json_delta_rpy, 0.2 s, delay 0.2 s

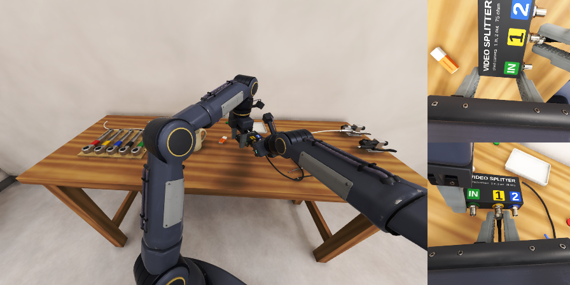R 539 112 87, 63 48 -62, 74 -62 27, 13. L 529 194 85, 0 0 -100, -64 -77 0, 59. Base. Camera 48 43 448, 69 39 -61, 49 -87 0

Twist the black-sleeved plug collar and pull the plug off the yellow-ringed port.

{"right": {"position": {"x": -1.9, "y": -0.5, "z": -0.2}, "rotation": {"roll": -2.5, "pitch": -3.4, "yaw": 0.1}, "grip": 0.00}, "left": {"position": {"x": -0.1, "y": 0.4, "z": -0.1}, "grip": 0.45}}
